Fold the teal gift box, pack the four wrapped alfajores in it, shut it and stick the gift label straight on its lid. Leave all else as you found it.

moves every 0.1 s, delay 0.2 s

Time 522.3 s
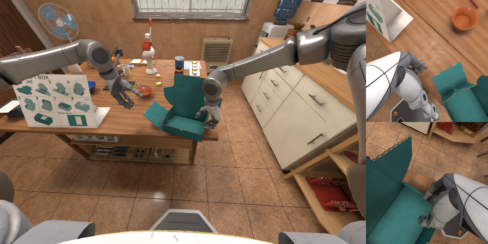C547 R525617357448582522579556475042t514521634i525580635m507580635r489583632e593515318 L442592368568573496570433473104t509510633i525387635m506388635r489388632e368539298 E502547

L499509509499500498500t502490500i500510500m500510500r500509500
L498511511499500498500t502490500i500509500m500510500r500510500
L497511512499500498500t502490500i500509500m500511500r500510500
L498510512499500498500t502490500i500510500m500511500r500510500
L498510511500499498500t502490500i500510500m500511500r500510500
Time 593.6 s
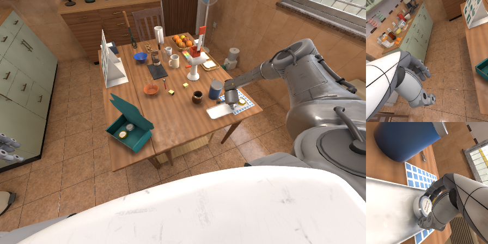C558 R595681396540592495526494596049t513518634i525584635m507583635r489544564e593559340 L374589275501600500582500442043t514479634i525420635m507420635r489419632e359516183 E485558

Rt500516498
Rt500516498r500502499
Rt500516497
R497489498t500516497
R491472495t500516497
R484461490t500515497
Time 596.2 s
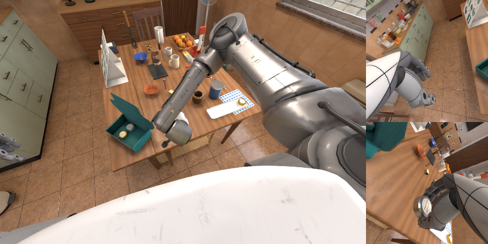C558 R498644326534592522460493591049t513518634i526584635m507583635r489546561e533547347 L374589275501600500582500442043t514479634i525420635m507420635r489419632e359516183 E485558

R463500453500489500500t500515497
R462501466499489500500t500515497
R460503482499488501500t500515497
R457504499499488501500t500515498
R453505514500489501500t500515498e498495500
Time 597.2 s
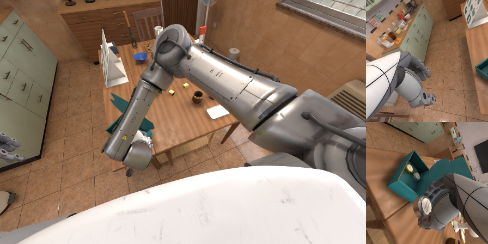C558 R451647309523591534426494567049t513518634i525584635m507583635r489546561e497546330 L375589275501600500582500442043t514479634i525420635m507420635r489419632e359516184 E485558

R450506540500489502500t500515498
R462503532500491502500t500515498
R483501516t500515497
Rt499515497
R502498502t499515497
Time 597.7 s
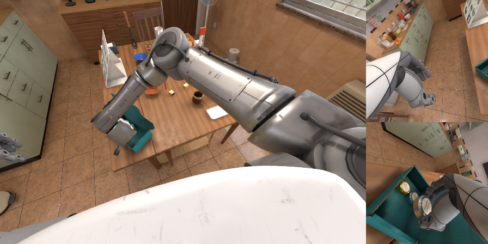C558 R424652328517592537414495551049t513518634i525584635m507583635r489546561e496548329 L375590275501600500582499442043t514479634i525420635m507420635r489419632e359515184 E485558

Rt499515498
R503507503t499515498
R506522508t499515498
R508533511t499515497
R509535511500499501500t499515497e511536503
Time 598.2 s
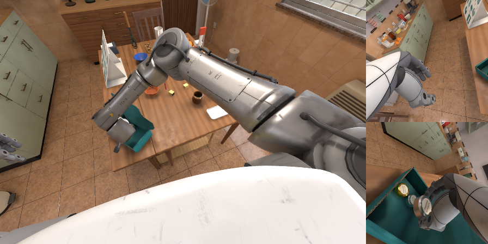C558 R423653330515592537414494550049t513518634i525584635m507583635r489546561e496549330 L375590275501600500582500442043t514479634i525420635m507420635r489419632e359516184 E485558

R508533510t499515497i500492499e513538503
R507531508t499515498e509533499
R506527506t499515498e505529496
R504524504t499515498e509529497
R503520502t499515497e510529497
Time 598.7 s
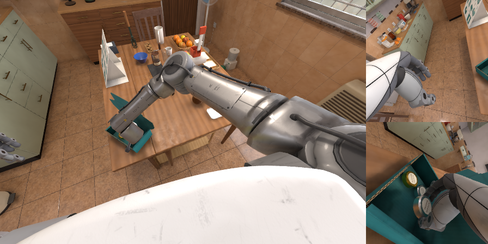C558 R427670335514592537413494550049t513518634i526584635m507583635r489546561e500565330 L375589275501600500582500442043t514479634i525420635m507420635r489419632e359516183 E485558

R503515501t499515497e508523497
R502510500t499515497e505516497
Rt499515498
Rt499515498
Rt499515498
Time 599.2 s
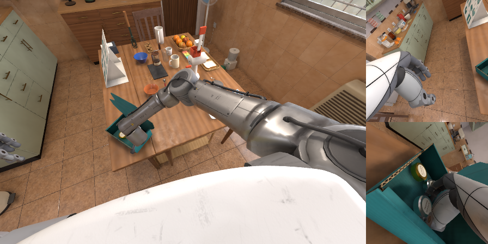C558 R428681337514592537413494549049t513518633i526584635m507583635r489546561e505577329 L375589275501600500582500442043t514479634i525420635m507420635r489419632e359516183 E485558

Rt499516497
Rt499508499i499496500m500497499
Rt500500501i500500501m500499500
Rt500499500i500501500m500501500
hold
Rt500500499i500501499m500501500
Rt500499500i500501500m500501500
Rt499496500i500505500m500505500
Rt499493500i500507500m500508500r500498505
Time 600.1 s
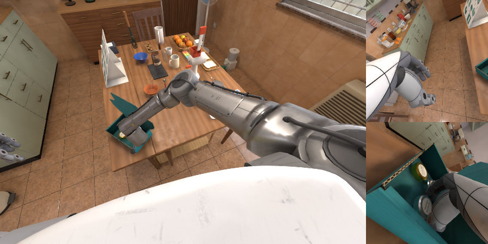C558 R428681337514592537413493549054t513515633i526586635m507585635r489546561e505577329 L375589275501600500582500442043t514479634i525420635m507420635r489419632e359516184 E485558

Rt499495500i499505500m500506500r500499506
Rr500499506
Rr500499505
Rr500498504
Rr500499503
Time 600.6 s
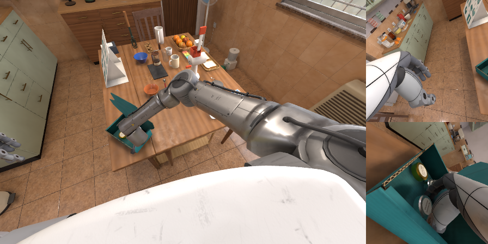C558 R428681337514592537413493549067t512509634i525593635m507592635r489545567e505577329 L375589275501600500582500442043t514479634i525420635m507420635r489419632e359516184 E485558

hold
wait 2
R501490498
R499474495
R496461492
R494456488
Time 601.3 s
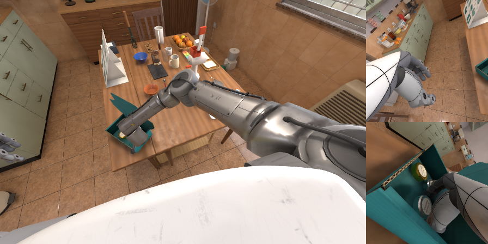C558 R428681337514592537413493549067t512509634i525593635m507592635r489543571e505576329 L375589275501600500582500442043t514479634i525420635m507420635r489419632e359516184 E485558

R496455484500501499500
R502457479500502500500e496474504
R516464473500505500500e503481506
R534475467499508501500
R547484463499510501500
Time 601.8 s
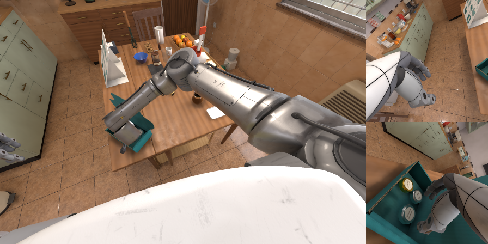C558 R426660331514592537414493550067t512509634i525593635m507592635r489543571e504561333 L375589275501600500582500442043t514479634i525420635m507420635r489419632e359516183 E485558

R553488461499510501500
R554489461500511501500
R555490461500511501500e505512501
R554490466499511501500
R552491475499511501500e502505500
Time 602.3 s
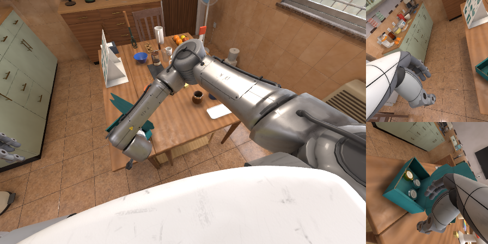C558 R446648313516593533422491562067t512509634i525593635m507592635r489543571e508558336 L375589275501600500582500442043t514479634i525420635m507420635r489419632e359516184 E485558

R550493488499511500500e497489500
R547494503499511500500e502481503
R544495520500512501500e520482513
R541498534499511501500e527471516
R540499544499511501500e525457515
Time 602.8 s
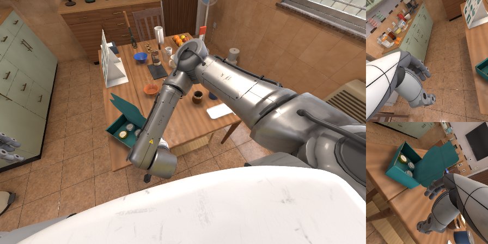C558 R476643302518594528438489578067t512509634i525593635m507592635r489543571e510557338 L375589275501600500582500442043t514479634i525420635m507420635r489419632e359516184 E485558

R540499550499511501500e534461514
R541499549499511501500
R544500547499511501500
R548501542500510502500e561487510
R550503538500510502500e563492506
